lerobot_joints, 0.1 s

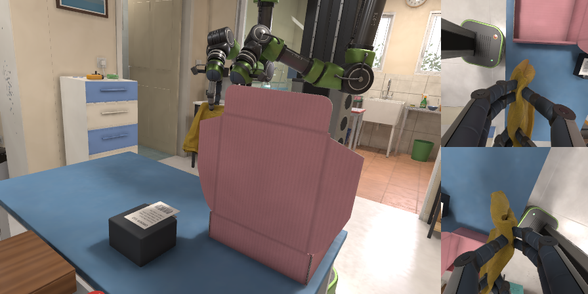R joints -12 -12 124 16 -75 156, 424 -119 1052, 0 0 -100, -79 -61 0, 2, tips 0 -17 144, 12 2 146, -12 2 147. L joints -44 -3 115 -30 -85 -133, 405 -14 1053, 0 -1 -100, 99 15 0, 3, tips 0 18 144, 12 -2 146, -12 -1 146. Torso joints 816. Base. Camera 1082 604 1188, -68 -68 -28, -73 68 8
{"right_j1.pos": -12.2, "right_j2.pos": -12.0, "right_j3.pos": 123.8, "right_j4.pos": 16.4, "right_j5.pos": -75.0, "right_j6.pos": 155.6, "right_grip.pos": 2, "right_thumb_x.pos": 0.0, "right_thumb_y.pos": -17.3, "right_thumb_z.pos": 143.5, "right_index_x.pos": 11.5, "right_index_y.pos": 2.2, "right_index_z.pos": 145.9, "right_middle_x.pos": -11.5, "right_middle_y.pos": 2.0, "right_middle_z.pos": 147.1, "left_j1.pos": -43.7, "left_j2.pos": -3.0, "left_j3.pos": 115.4, "left_j4.pos": -30.4, "left_j5.pos": -85.5, "left_j6.pos": -132.7, "left_grip.pos": 2, "left_thumb_x.pos": 0.0, "left_thumb_y.pos": 18.0, "left_thumb_z.pos": 143.7, "left_index_x.pos": 11.5, "left_index_y.pos": -2.1, "left_index_z.pos": 145.7, "left_middle_x.pos": -11.5, "left_middle_y.pos": -1.3, "left_middle_z.pos": 146.0, "t1.pos": 816.4, "forward.pos": 0.0, "left.pos": 0.0, "turn_left.pos": 0.0}

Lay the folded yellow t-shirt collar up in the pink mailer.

{"right_j1.pos": -11.8, "right_j2.pos": -11.9, "right_j3.pos": 123.7, "right_j4.pos": 16.7, "right_j5.pos": -75.1, "right_j6.pos": 155.3, "right_grip.pos": 0, "right_thumb_x.pos": 0.0, "right_thumb_y.pos": 10.9, "right_thumb_z.pos": 128.7, "right_index_x.pos": 11.5, "right_index_y.pos": -20.2, "right_index_z.pos": 132.4, "right_middle_x.pos": -11.5, "right_middle_y.pos": -23.2, "right_middle_z.pos": 131.2, "left_j1.pos": -43.9, "left_j2.pos": -2.7, "left_j3.pos": 115.0, "left_j4.pos": -30.5, "left_j5.pos": -85.5, "left_j6.pos": -132.6, "left_grip.pos": 0, "left_thumb_x.pos": 0.0, "left_thumb_y.pos": -10.5, "left_thumb_z.pos": 128.6, "left_index_x.pos": 11.5, "left_index_y.pos": 19.9, "left_index_z.pos": 132.7, "left_middle_x.pos": -11.5, "left_middle_y.pos": 22.2, "left_middle_z.pos": 131.5, "t1.pos": 816.4, "forward.pos": -21.2, "left.pos": 50.6, "turn_left.pos": 0.0}
